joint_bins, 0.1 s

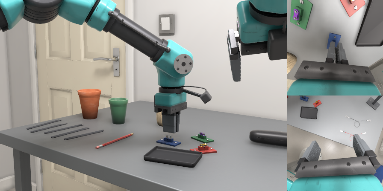R joints 5 12 111 22 22 108, 577 -333 262, 59 36 -72, 62 -77 13, 94. L joints -16 62 67 -22 58 -46, 771 69 50, 0 -1 -100, -96 -26 0, 7. Camera 111 -588 294, 64 75 -16, 76 -65 0

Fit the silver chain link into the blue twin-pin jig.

128 128 128 128 128 128 255 128 129 126 130 129 123 1
